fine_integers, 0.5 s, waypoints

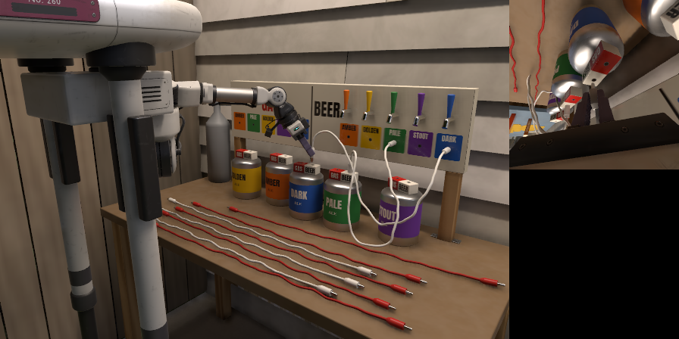R 871 13 238, 39 -39 -84, 70 72 -1, 14. Base. Camera -215 -724 539, 71 65 -27, 67 -74 -1
87122,1331,23827,9704,24031,-3048,1361,0,0,0

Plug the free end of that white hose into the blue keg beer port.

87523,1284,22267,9691,24018,-3066,30,10,-2,1
